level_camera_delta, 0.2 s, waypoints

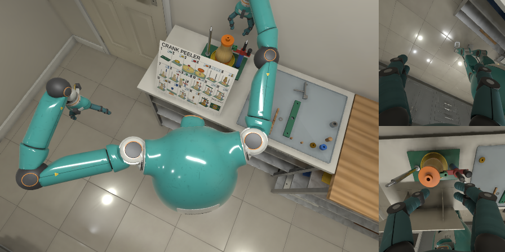R 245 831 764, -2 100 -4, 91 0 -41, 48, tips 0 -33 145, 12 32 147, -12 32 147. L -431 854 326, 0 100 0, 100 0 9, 126, tips 0 75 145, 12 -74 147, -12 -74 147. Base. Camera 1131, 0 95 30, 100 0 0

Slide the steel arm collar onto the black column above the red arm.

R499500500500500500499t500499500i500500500m500500500 L499500500501500500500 B481469502
